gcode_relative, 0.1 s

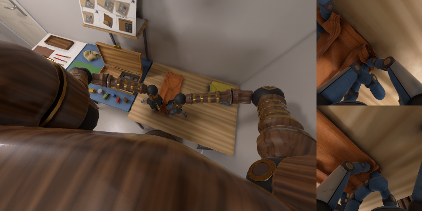R 409 3 20, 0 11 -99, -100 2 0, 11, tips 0 -10 177, 140 0 161, 0 20 178, 26 0 113. L 410 145 21, 0 -9 -100, -100 2 0, 0, tips 0 6 176, -26 0 114, 0 -13 179, -140 0 160. Base. Head 18 69. Camera 89 19 932, 34 11 -93, 31 -95 0

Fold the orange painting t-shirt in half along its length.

T1 G91 G1 X0.0 Y0.0 Z0.0 A0.0 B0.0 C0.0 S0.0
T1 M100 (middle) -0.2 -2.0 -0.1
T2 G91 G1 X0.0 Y0.0 Z0.0 A0.0 B0.0 C0.0 S0.2
